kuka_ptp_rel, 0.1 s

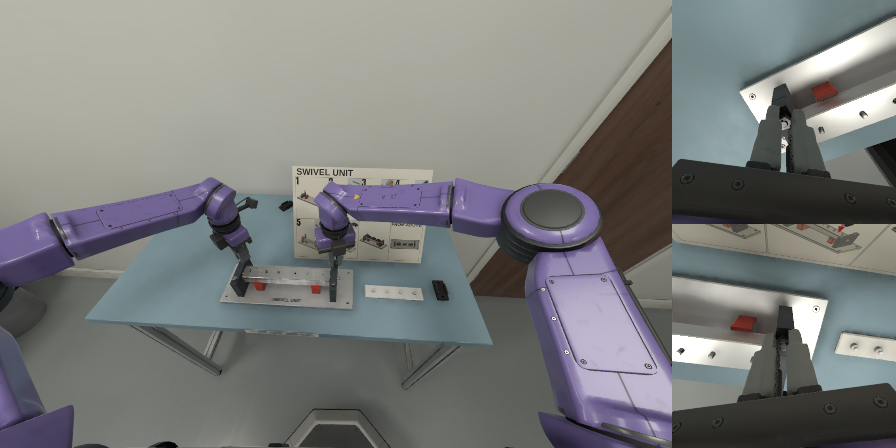R joints 110 10 64 84 89 85 24, 504 9 962, -1 1 -100, 28 -96 -1, 12. L joints 115 54 57 100 76 90 -25, 519 274 961, 1 0 -100, -62 -78 0, 12. Torso joints 763. Base. Camera 132 1 1481, 71 1 -71, 1 -100 0

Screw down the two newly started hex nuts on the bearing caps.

R: PTP_REL {A1 0.31, A2 0.11, A3 -0.27, A4 0.23, A5 0.33, A6 -0.31, A7 12.57}
R: GRIP(0.0)
L: PTP_REL {A1 0.68, A2 -0.29, A3 -0.78, A4 0.11, A5 0.19, A6 -0.21, A7 -12.34}
L: GRIP(0.0)
